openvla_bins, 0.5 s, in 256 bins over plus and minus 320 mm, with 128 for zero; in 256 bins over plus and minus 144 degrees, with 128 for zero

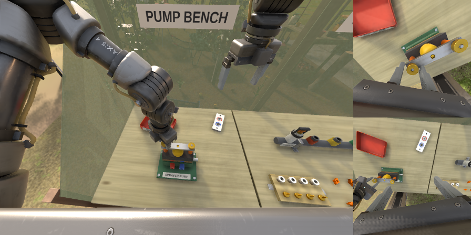R 200 -113 384, 0 64 76, 98 -17 14, 110. L -52 108 502, 0 64 77, 69 55 -47, 39. Base. Head 0 50. Camera 650, 0 -64 -77

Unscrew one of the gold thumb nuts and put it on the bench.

128 128 128 128 128 128 255 128 128 128 128 150 154 90 128 128 128 128 128
